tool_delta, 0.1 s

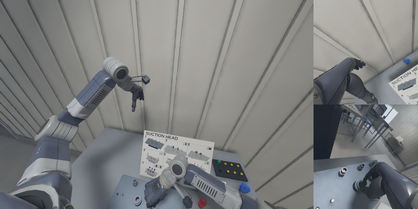R -11 643 162, -3 100 -2, -91 -3 -41, 4, tips 15 34 123, 16 60 125, 7 45 63, -10 42 56, -22 42 51. L -102 301 483, 0 100 0, -25 0 -97, 96, tips 15 12 123, 21 -106 124, 4 -106 125, -13 -107 122, -28 -104 102. Base. Camera 768, 0 54 84, 100 0 0

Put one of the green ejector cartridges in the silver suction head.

R500500505500500500496t502516494i503483494m500500500r500500500l500500500 L500500500500500500500 B500500500
